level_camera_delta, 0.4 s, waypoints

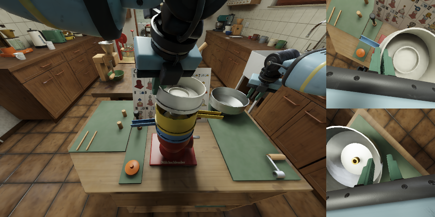R 480 341 475, 15 96 21, 83 -1 -56, 28. L -14 153 245, -21 90 38, 96 11 27, 4. Base. Head 0 42. Camera 1287, 0 67 74, 100 0 0

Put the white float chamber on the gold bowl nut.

R499500500 L500512498500500500496 B499500500
